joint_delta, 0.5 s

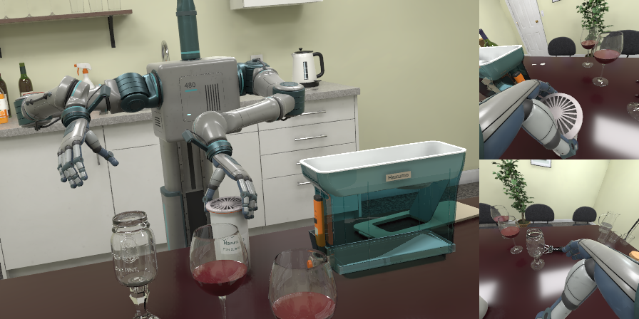R joints 136 96 54 113 50 70 -125, 551 -405 282, 31 40 -86, 75 -66 -3, 93, tips 15 -20 117, 22 114 113, 4 115 117, -12 115 114, -28 111 91. L joints 81 0 91 69 -115 -88 143, 646 -152 165, 22 -39 -89, -84 -54 2, 91, tips 15 2 122, 21 -107 116, 4 -102 123, -13 -101 120, -28 -98 100. Torso joints 795. Camera 1823 -589 572, -90 37 -23, 40 91 -8

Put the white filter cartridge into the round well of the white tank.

R500502500502498499500499t500500500i500499500m500500500l500500500 L585497585508609387476485t500485501i500503501m500507501r501503501l500499501 T501
